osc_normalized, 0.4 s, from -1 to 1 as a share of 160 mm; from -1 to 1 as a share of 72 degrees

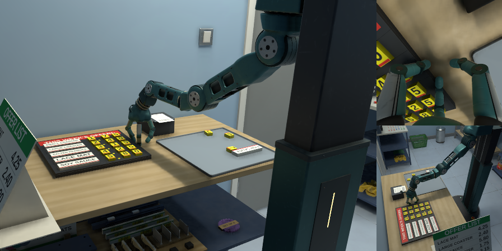R 666 133 800, 0 -1 -100, -86 -51 0, 43, tips 0 -30 151, 29 17 152, -23 13 151. Base. Camera -676 778 1377, 79 -52 -32, -54 -84 5

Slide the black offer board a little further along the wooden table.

[-0.002, 0.151, -0.001, 0.000, 0.000, 0.000, 0.16, 0.000, -0.027, 0.008, 0.000, 0.000, 0.000, -0.035, 0.020, 0.004, 0.001, 0.000, 0.001]
